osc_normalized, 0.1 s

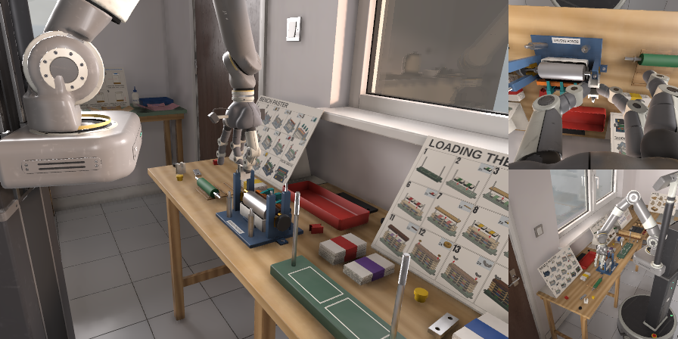R 426 234 147, 1 -7 -100, -29 96 -7, 10, tips 0 -17 175, 30 94 176, 0 16 177, -30 94 176. Base. Camera 236 -723 463, 21 92 -32, 98 -22 2

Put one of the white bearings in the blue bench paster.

[0.001, -0.002, -0.059, 0.000, 0.000, 0.000, 1.00, 0.000, 0.000, 0.000, 0.000, 0.000, 0.000, 0.000, 0.000, 0.000, 0.000, 0.000, 0.000, 0.000, 0.000, 0.000]
